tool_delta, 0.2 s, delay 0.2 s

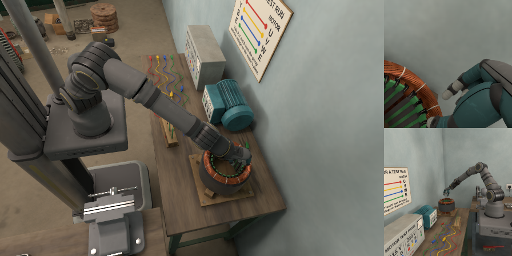R 231 641 332, 20 98 1, 98 -20 -6, 17, tips 13 19 105, 13 60 106, 6 37 62. Base. Camera 1653, 9 81 59, 99 -11 0

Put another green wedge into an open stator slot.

R585482481503501533501t500499500i500501500m499500501 B500500500
